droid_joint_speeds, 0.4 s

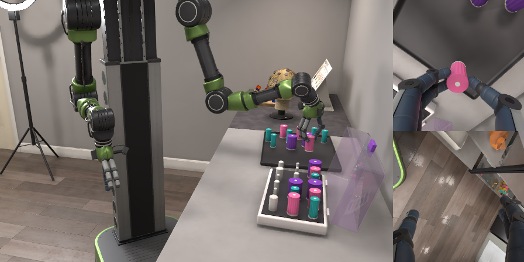R joints 0 -27 125 0 -108 0, 335 -219 32, 49 0 -87, 87 0 49, 126, tips 0 -75 146, 12 74 147, -12 74 147. L joints 40 13 99 -28 -83 -138, 427 586 118, -1 0 -100, 5 100 0, 26, tips 0 22 145, 12 -20 146, -12 -21 146. Torso joints 622. Base. Camera 1506 -439 636, -85 40 -33, 43 90 0

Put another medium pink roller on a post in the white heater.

[0.00, 0.00, 0.00, 0.00, 0.00, 0.00, 0.00, 0.000, 0.000, 0.000, 0.000, 0.000, 0.000, 0.000, 0.000, 0.000, -0.53, 0.14, -0.02, -0.27, -0.41, 0.42, 0.91, 0.000, 0.000, 0.000, 0.000, 0.000, 0.000, 0.000, 0.000, 0.000, 0.000, 0.000, 0.000, 0.000]
